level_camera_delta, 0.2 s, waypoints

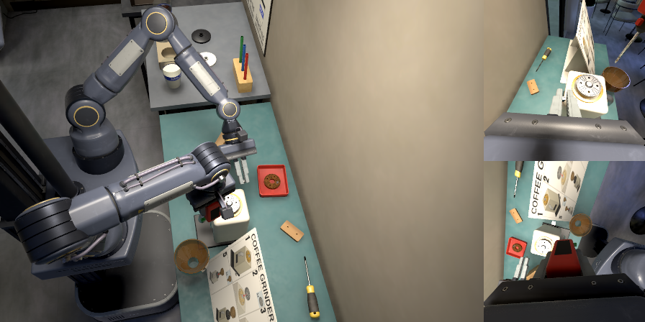R -32 892 400, -1 100 1, -85 0 -53, 42. L 61 1037 560, 25 62 -74, -95 1 -31, 8. Base. Camera 1281, 5 85 52, 100 -5 0

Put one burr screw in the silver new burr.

R500499500500500500490 L469485461500509500493 B500500500
